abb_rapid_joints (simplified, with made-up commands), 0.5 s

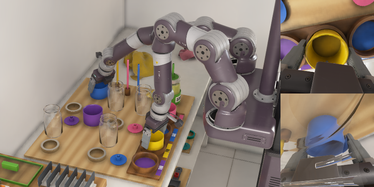R joints -2 78 12 38 -29 34 -121, 687 -229 61, 35 -26 -90, 58 81 0, 84. L joints -21 31 39 114 0 -14 0, 336 82 68, 15 -6 -99, -37 -93 0, 94. Torso joints 743. Base. Camera -24 1515 1211, 24 -81 -53, -96 -29 2
T_ROB_R: MoveAbsJ [-1.9,77.8,12.4,38.4,-29.0,33.8,-120.6], v10, fine, tool0;
T_ROB_R: g_MoveTo 84.5;
T_ROB_L: MoveAbsJ [-21.2,31.4,39.3,113.8,0.1,-13.8,-0.4], v10, fine, tool0;
T_ROB_L: g_MoveTo 94.0;
Set_torso [743.4];
Set_base [0.0,0.0,0.0];

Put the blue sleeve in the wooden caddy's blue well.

T_ROB_R: MoveAbsJ [-1.5,65.9,15.5,45.9,-24.8,34.7,-112.6], v150, fine, tool0;
T_ROB_R: g_MoveTo 78.5;
T_ROB_L: MoveAbsJ [-21.4,24.2,36.9,118.9,2.7,-9.9,-2.7], v80, fine, tool0;
Set_base [-0.1,-0.1,0.0];
